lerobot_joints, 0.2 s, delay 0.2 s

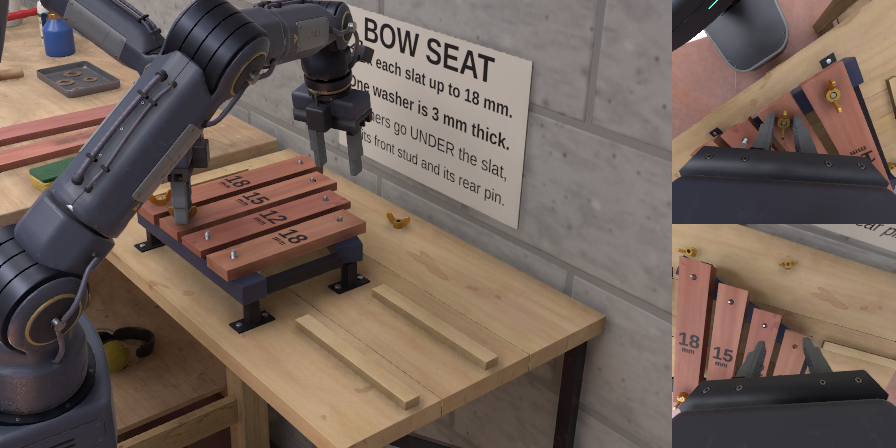R joints -13 47 18 65 -33 71 12, 593 -38 173, 16 7 -99, 39 -92 0, 53. L joints -1 30 34 112 -39 60 -157, 379 71 106, 0 0 -100, 57 82 0, 26. Torso joints 519. Base. Camera -152 -1135 735, 50 74 -45, 83 -56 -1
{"right_j1.pos": -13.0, "right_j2.pos": 47.1, "right_j3.pos": 17.7, "right_j4.pos": 65.0, "right_j5.pos": -33.5, "right_j6.pos": 70.8, "right_j7.pos": 12.0, "right_grip.pos": 48, "left_j1.pos": -0.6, "left_j2.pos": 30.3, "left_j3.pos": 33.7, "left_j4.pos": 112.3, "left_j5.pos": -39.1, "left_j6.pos": 60.2, "left_j7.pos": -157.2, "left_grip.pos": 24, "t1.pos": 519.3, "forward.pos": 0.0, "left.pos": 0.0, "turn_left.pos": 0.0}

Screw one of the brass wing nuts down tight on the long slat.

{"right_j1.pos": -13.0, "right_j2.pos": 47.2, "right_j3.pos": 17.7, "right_j4.pos": 65.0, "right_j5.pos": -33.5, "right_j6.pos": 70.8, "right_j7.pos": 12.0, "right_grip.pos": 48, "left_j1.pos": -0.6, "left_j2.pos": 30.3, "left_j3.pos": 33.7, "left_j4.pos": 112.2, "left_j5.pos": -39.0, "left_j6.pos": 60.3, "left_j7.pos": -157.3, "left_grip.pos": 48, "t1.pos": 519.2, "forward.pos": 0.1, "left.pos": 0.1, "turn_left.pos": 0.0}
